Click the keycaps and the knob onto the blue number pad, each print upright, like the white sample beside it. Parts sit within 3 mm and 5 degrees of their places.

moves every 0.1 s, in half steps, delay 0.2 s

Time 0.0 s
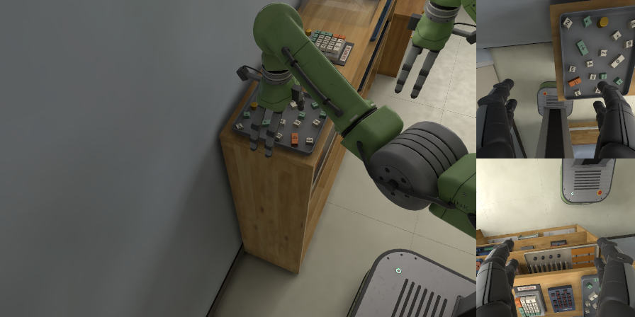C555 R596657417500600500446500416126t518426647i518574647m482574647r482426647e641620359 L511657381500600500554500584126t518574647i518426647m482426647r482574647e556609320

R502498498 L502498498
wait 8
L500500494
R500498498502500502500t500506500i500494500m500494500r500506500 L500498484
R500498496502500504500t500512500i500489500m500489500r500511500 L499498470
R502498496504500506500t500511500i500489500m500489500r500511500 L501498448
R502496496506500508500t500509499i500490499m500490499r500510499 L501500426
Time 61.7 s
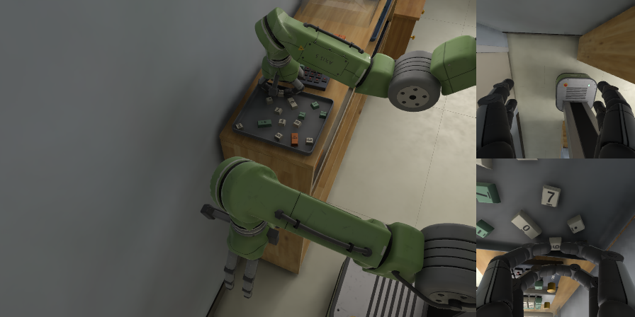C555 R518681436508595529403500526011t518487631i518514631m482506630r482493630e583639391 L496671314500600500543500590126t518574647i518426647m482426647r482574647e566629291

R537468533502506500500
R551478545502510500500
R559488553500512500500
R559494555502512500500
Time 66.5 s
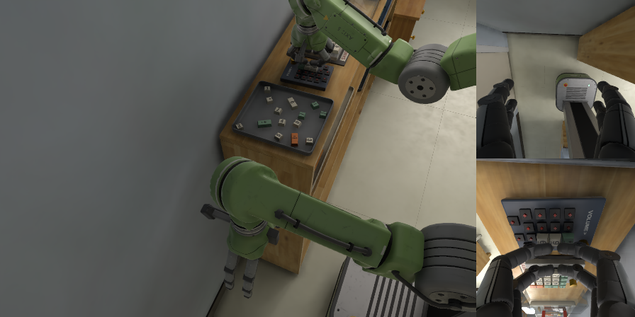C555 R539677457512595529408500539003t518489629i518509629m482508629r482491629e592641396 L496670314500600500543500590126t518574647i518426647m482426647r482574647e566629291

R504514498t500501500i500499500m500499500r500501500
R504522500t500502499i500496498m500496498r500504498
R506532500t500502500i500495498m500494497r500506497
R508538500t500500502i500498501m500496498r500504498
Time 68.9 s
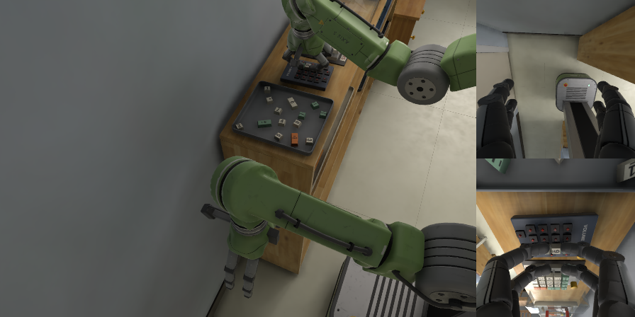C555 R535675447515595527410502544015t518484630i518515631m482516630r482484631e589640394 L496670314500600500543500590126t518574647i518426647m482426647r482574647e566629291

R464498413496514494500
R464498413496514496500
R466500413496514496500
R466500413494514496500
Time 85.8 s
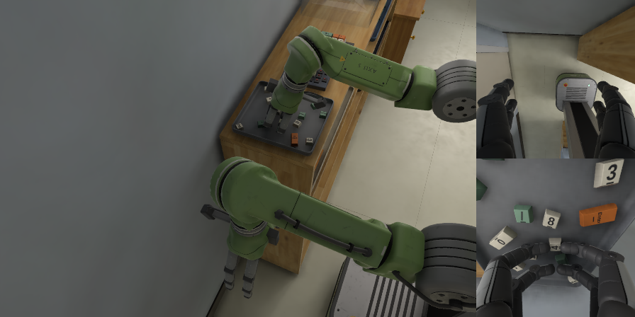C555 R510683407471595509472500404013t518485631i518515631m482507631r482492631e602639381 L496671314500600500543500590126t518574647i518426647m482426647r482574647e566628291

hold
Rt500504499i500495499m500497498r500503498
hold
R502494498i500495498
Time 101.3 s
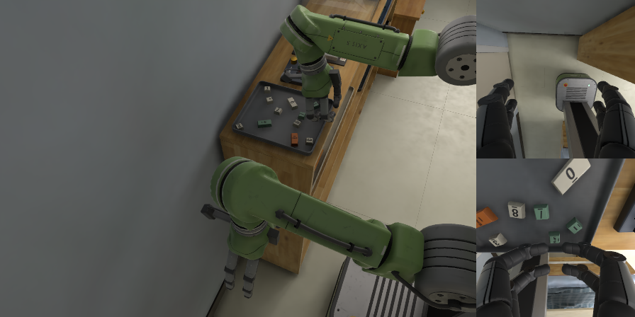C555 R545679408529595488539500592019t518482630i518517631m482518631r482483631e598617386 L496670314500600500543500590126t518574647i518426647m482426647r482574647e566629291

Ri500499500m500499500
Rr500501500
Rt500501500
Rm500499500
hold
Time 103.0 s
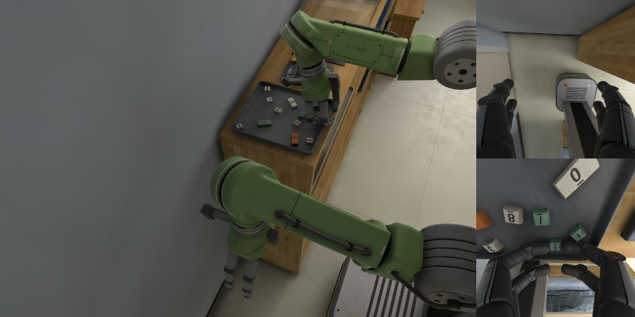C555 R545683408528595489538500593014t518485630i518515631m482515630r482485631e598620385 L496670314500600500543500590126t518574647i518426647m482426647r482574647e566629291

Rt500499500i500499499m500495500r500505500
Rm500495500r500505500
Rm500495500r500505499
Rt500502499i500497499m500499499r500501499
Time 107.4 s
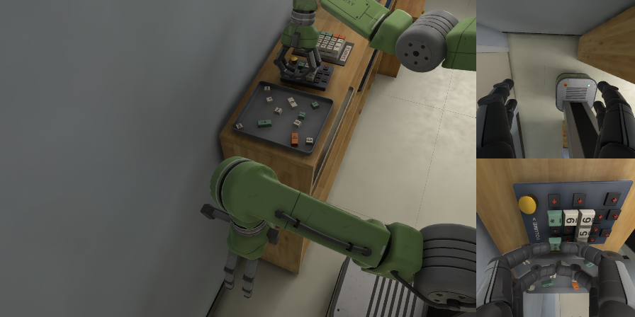C555 R527678440488595471592499460012t518486631i518514631m482507630r482493630e590627405 L496671314500600500543500590126t518574647i518426647m482426647r482574647e566629291

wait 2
Rt500502499i500497499m500499499r500501499
Rt500500499i500499500m500499500r500501500
Rt500499500i500501500m500501500r500499500
Rt500498500i500502500m500502500r500498500
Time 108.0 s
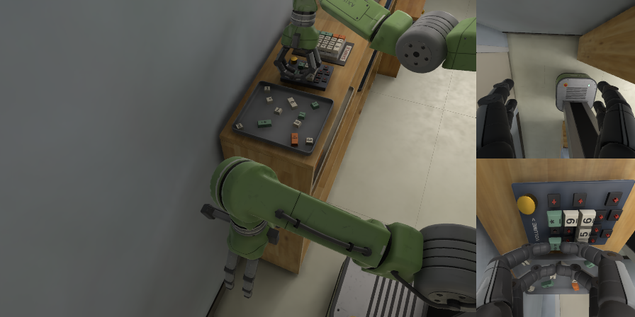C555 R527678440488595471592499460012t518486631i518514631m482507630r482493630e590627405 L496670314500600500543500590126t518574647i518426647m482426647r482574647e566629291

Rt500497500i500503500m500503500r500497500
R502498498t500497500i500503500m500504500r500496500
R502492498t500499500i500502499m500507500r500493500
R502486498i500500499
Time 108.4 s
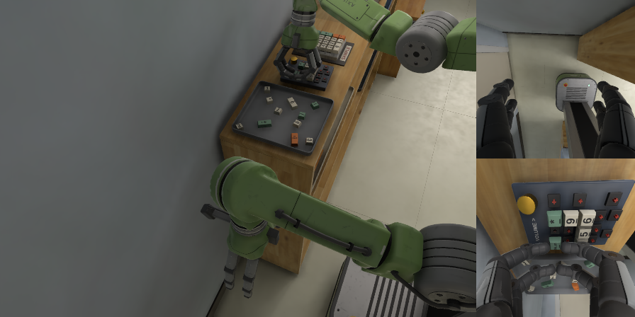C555 R527678440488595471592499460016t518484631i518516632m482509630r482491630e590627405 L496670314500600500543500590126t518574647i518426647m482426647r482574647e566629291

R502488498502502500500t500501500m500504501
R502492498i500499500m500502501r500498501
R500496498500500500500
hold
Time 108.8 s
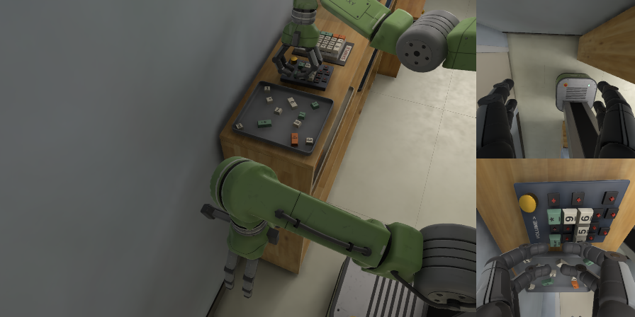C555 R527676440488595472591500460017t518483631i518517631m482515630r482485630e590627405 L496670314500600500543500590126t518574647i518426647m482426647r482574647e566629291

hold
hold
R502500498t500503500i500497500m500497500r500503500
R502502498t500506500i500495500m500495500r500505500
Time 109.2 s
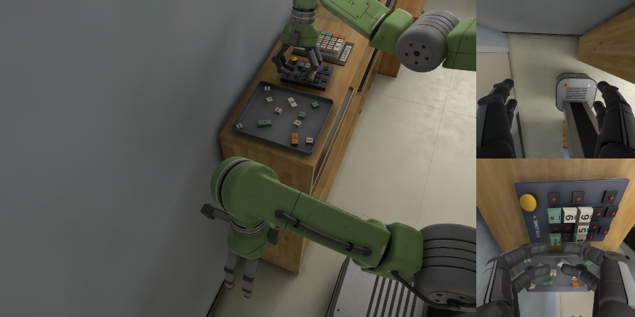C555 R527676440488595472592500460016t518484631i518516631m482515631r482484631e590626405 L496671314500600500543500590126t518574647i518426647m482426647r482574647e566629291

Ri500495500m500495500r500505500
R502500498500500502500t500500499i500498499m500498499r500502499
R500500496t500502498i500495497m500495497r500505497
Rt500499500i500499500m500499500r500501500
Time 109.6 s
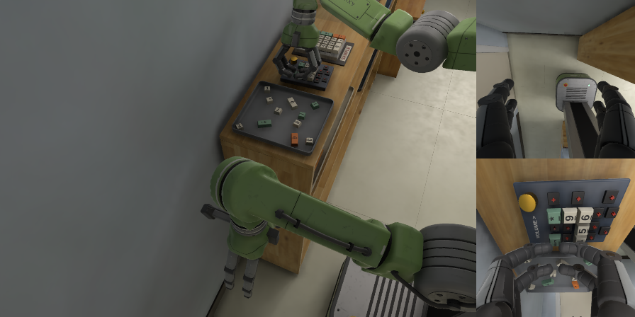C555 R527676440488595472592500460007t518489631i518512631m482511630r482489631e590627405 L496670314500600500543500590126t518574647i518426647m482426647r482574647e566629291

R502502498t500502500i500496499m500497499r500504499
R502508498t500503499i500494498m500495498r500506498
R502514496t500501500i500500501m500500501r500500501
R502522496t500499502i500503502m500503502r500497502
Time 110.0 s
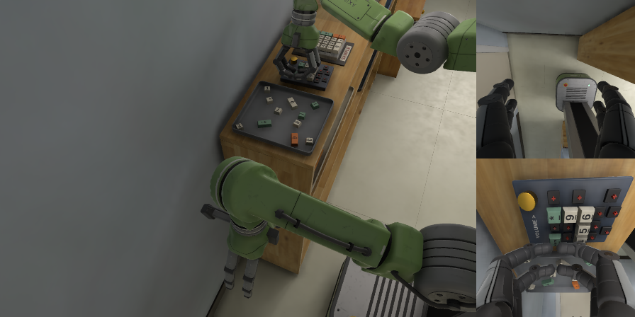C555 R526677439487595472592500460003t518490630i518509629m482508629r482492629e590627405 L496670314500600500543500590126t518574647i518426647m482426647r482574647e566629291

R504530494i500505503
R506536492t500498504i500506504
R506538492t500497505i500506506r500499500
R508534494i500505506
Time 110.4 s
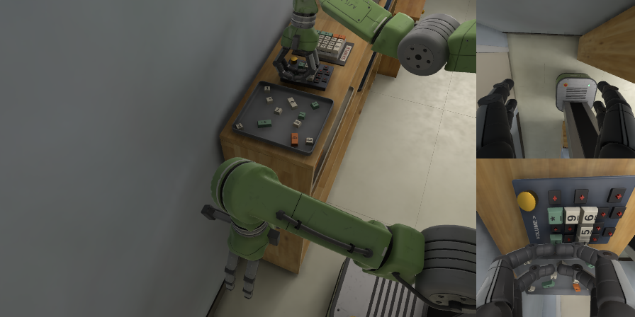C555 R526678439486596474592502460000t518492627i518507626m482510631r482490631e590628404 L496670313500600500543500590126t518574647i518426647m482426647r482574647e566629291

R508524494t500497503i500502504m500497498r500503498
R506514496t500499502i500499502m500494496r500506496
R506500500t500501501i500497501m500492495r500508495
R506488502m500494497r500506497
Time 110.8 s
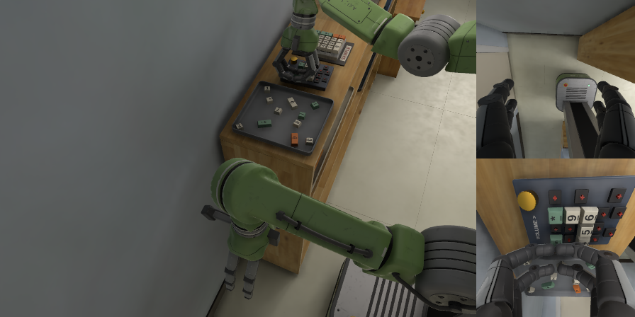C555 R526678439487596474592501460000t518492626i518506626m482508629r482492629e590628404 L496671313500600500543500590126t518574647i518426647m482426647r482574647e566630291

R504484500t500502501
R504484498t500498503i500504504m500504503r500496503
Ri500504503r500496502
Ri500504502
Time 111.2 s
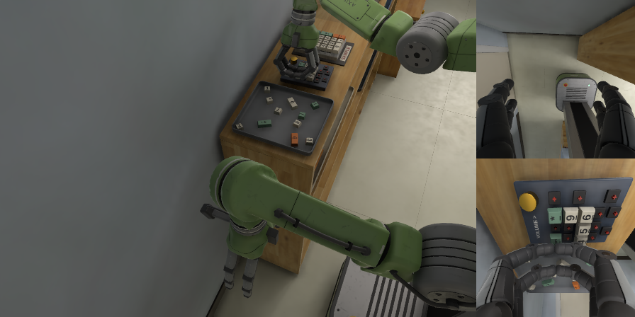C555 R526676440487595472592500460000t518492629i518506629m482507629r482493629e590627404 L496671314500600500543500590126t518574647i518426647m482426647r482574647e566629291

R500498500
hold
R500498498t500497500i500503500m500503500r500497500
R496498486t500494500i500506500m500506500r500494500
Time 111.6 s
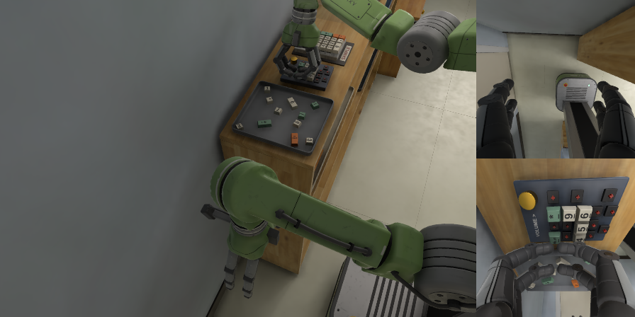C555 R527676440487595472592500460004t518490631i518510631m482510631r482490630e590627405 L496670314500600500543500590126t518574647i518426647m482426647r482574647e566629291

R487498472500502500500
R475498450500504500500m500504500
R465498433500506500500
R459498423500508500500
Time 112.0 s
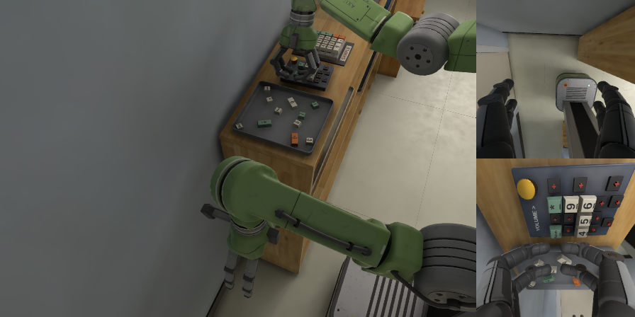C555 R524676436487595472591500459014t518485631i518515631m482515631r482485630e590627403 L496670314500600500543500590126t518574647i518426647m482426647r482574647e566629291

R457500423500508500500
R459512427500508500500
R465520435500506500500
R477520452498504500500
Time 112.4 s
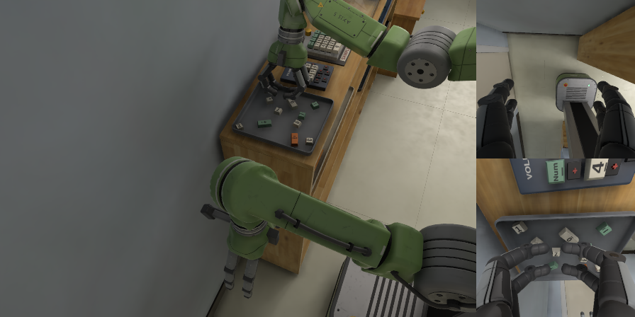C555 R514676418486595473589500454015t518484631i518516631m482516631r482484630e588631396 L496670314500600500543500590126t518574647i518426647m482426647r482574647e566629291

R487512472
R494506488500502502500
hold
hold
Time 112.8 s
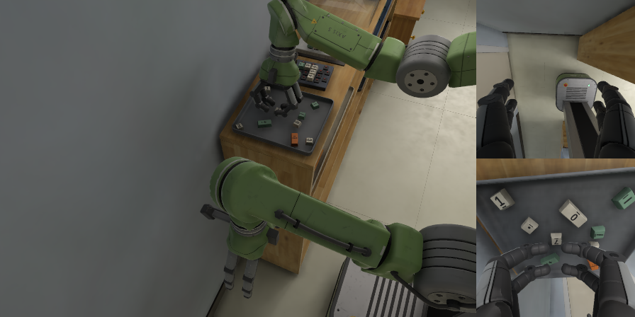C555 R510680411486595473588499452015t518484631i518516631m482516631r482484630e587633393 L496671314500600500543500590126t518574647i518426647m482426647r482574647e566629291

hold
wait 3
R504508498
R506518496498500500500
R506518496
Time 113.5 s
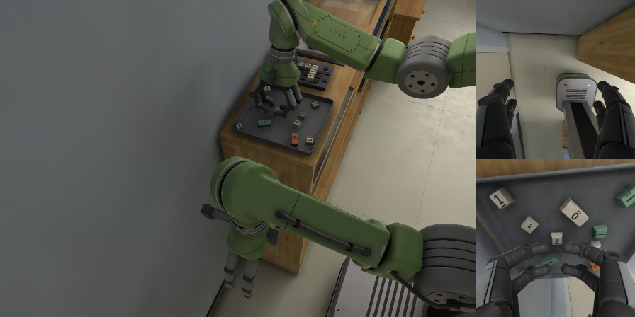C555 R510680411485595473587500451015t518484631i518516631m482516631r482484630e587633393 L496671314500600500543500590126t518574647i518426647m482426647r482574647e566629291

R502510498
hold
hold
hold
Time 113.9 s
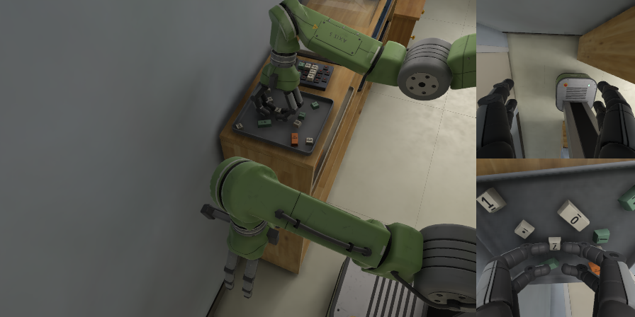C555 R511683411485595472587499451015t518484631i518516631m482516631r482484630e588634393 L496670314500600500543500590126t518574647i518426647m482426647r482574647e566629291

Rt500506500i500495500m500495500r500505500
R504498500
Rt500506500i500495500m500495500r500505500
R502500500t500500499i500499499m500495500r500505500
Rm500495500r500505500
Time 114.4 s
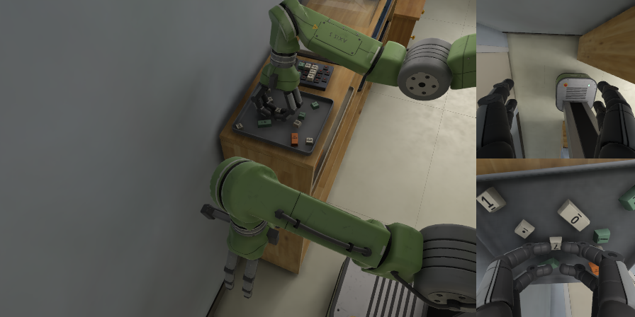C555 R511683411485595472587500451012t518487632i518515632m482512631r482488630e588634393 L496670314500600500543500590126t518574647i518426647m482426647r482574647e566629291

Rm500495500r500505500
Rt500501499i500498499m500499499r500501500
Rt500503499i500495498m500497498r500502498
R502496500
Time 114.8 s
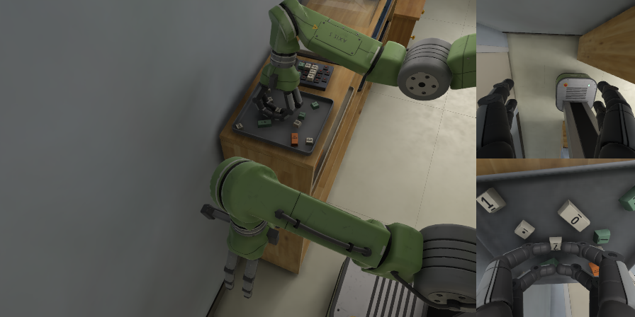C555 R511683411485595472587499451012t518487631i518515631m482507631r482493631e588634393 L496671314500600500543500590126t518574647i518426647m482426647r482574647e566629291

R502492500t500504498m500497498r500503498
R502492500i500495498r500502499
hold
hold
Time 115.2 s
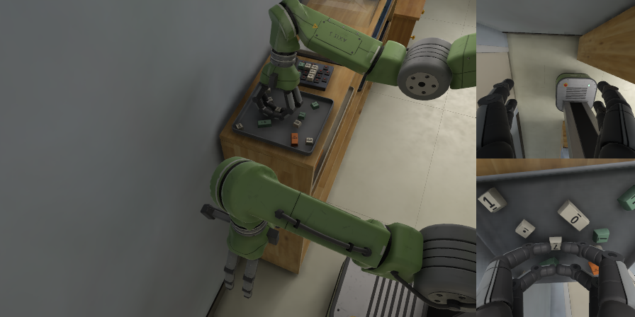C555 R511682411485595472587499451012t518487631i518515631m482507630r482493630e588634393 L496670314500600500543500590126t518574647i518426647m482426647r482574647e566629291

hold
R500490500500510502500
R500482500500520502500
R498470502500536500500
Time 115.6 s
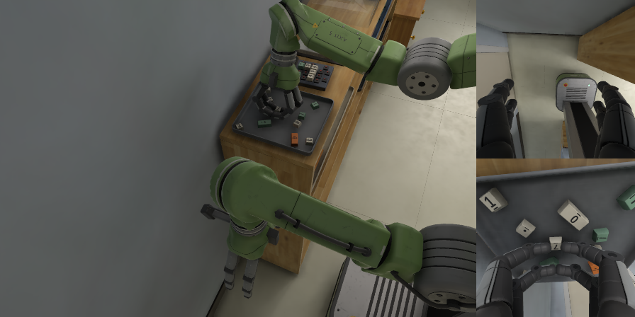C555 R511682411485595472587499451012t518487631i518515631m482507630r482493630e588634393 L496671314500600500543500590126t518574647i518426647m482426647r482574647e566629291

R498466504500550500500
R496468506500560500500
R498478508500562500500
R504488518500564500500
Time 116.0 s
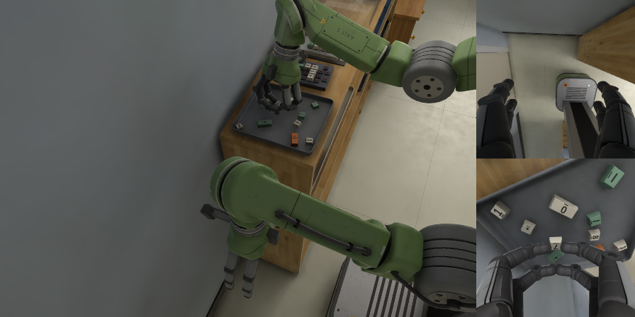C555 R510675412476595480565500424012t518487631i518515631m482507630r482493630e591636391 L496670314500600500543500590126t518574647i518426647m482426647r482574647e566629291

R515496532500564502500
R531500553500564502500
R545500571500564500500
R554500581500564500500
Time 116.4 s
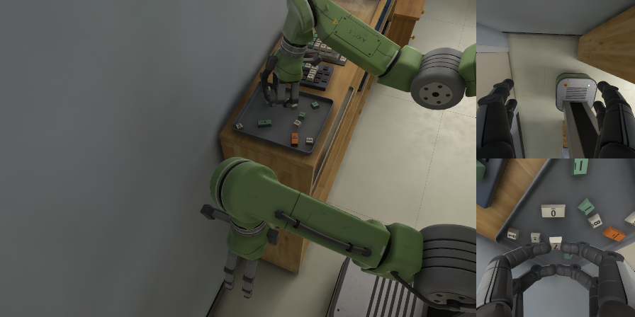C555 R512674420468595493523500403012t518487631i518515631m482507630r482493630e596639389 L496671314500600500543500590126t518574647i518426647m482426647r482574647e566629291

R556498583500562500500
R554498579502558500500
R547498567502550500500
R535500547502536500500
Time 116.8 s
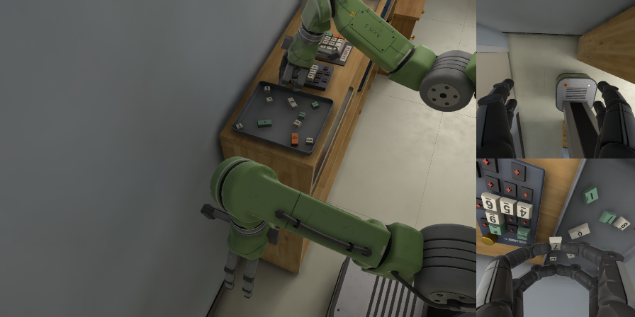C555 R522674435468595505484500401012t518487631i518515631m482507630r482493630e601640390 L496670314500600500543500590126t518574647i518426647m482426647r482574647e566629291

R523498528500522500500
R510498512500510498500
R504498504502504498500
hold
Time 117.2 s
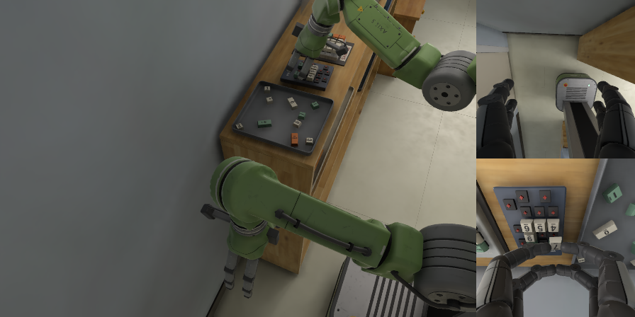C555 R528674445470595513461500408012t518487631i518515631m482507630r482493630e603641390 L496670314500600500543500590126t518574647i518426647m482426647r482574647e566629291

hold
hold
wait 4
R502506500496500502500
R502514502494500504500
